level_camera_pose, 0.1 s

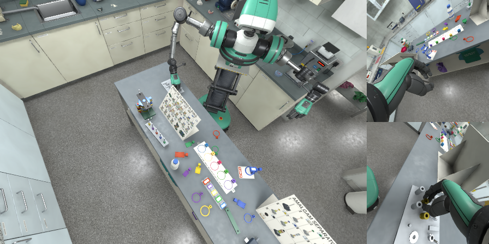R 62 1174 946, 0 100 0, 37 0 -93, 9, tips 16 34 124, 23 60 125, 7 57 125, -10 40 59, -21 41 53. L 805 892 553, 0 100 0, 62 0 78, 18, tips 15 -31 124, 23 -64 125, 6 -63 125, -10 -40 66, -22 -39 59. Base. Camera 1214, 9 88 46, 99 -10 0
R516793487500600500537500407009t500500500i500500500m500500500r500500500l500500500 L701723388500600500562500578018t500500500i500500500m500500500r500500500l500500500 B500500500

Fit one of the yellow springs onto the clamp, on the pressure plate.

R512786484500600500535500406000t501513496i499493498m500495498r500500499l500501499 Lt500501500
